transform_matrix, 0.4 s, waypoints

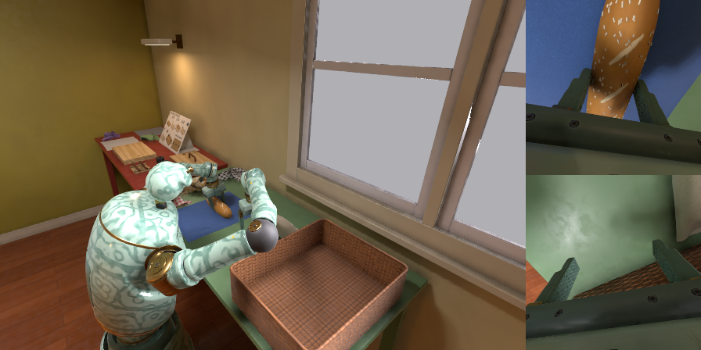R 502 -74 153, 5 7 -100, 100 -1 5, 99. L 461 314 45, 16 4 -99, 96 21 16, 57. Base. Camera 124 -943 819, 39 82 -43, 90 -43 0
right matrix: 0.005 0.999 0.051 0.502 0.997 -0.009 0.073 -0.074 0.074 0.050 -0.996 0.153; gripper: 0.099
left matrix: -0.214 0.964 0.156 0.461 0.977 0.210 0.040 0.314 0.005 0.161 -0.987 0.045; gripper: 0.057
base: 0.000 0.000 0.000

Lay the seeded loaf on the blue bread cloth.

right matrix: 0.005 0.999 0.051 0.502 0.997 -0.009 0.074 -0.075 0.074 0.051 -0.996 0.153
left matrix: -0.214 0.964 0.156 0.461 0.977 0.210 0.040 0.314 0.006 0.161 -0.987 0.045; gripper: 0.047
